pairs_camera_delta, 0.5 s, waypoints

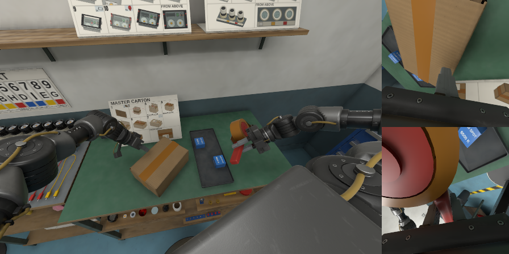R 203 97 618, -80 48 37, 58 78 24, 22. L -238 120 741, 47 52 71, -78 -13 61, 0. Base. Head -29 45. Camera 755, 0 -70 -71

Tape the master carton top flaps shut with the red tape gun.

R: position x=+125 y=+33 z=+99 rotation rx=+1.2 ry=+5.3 rz=-24.0 grip=-22 | L: position x=-1 y=+0 z=+0 | base forward=+0 left=+0 turn_left=+0.0
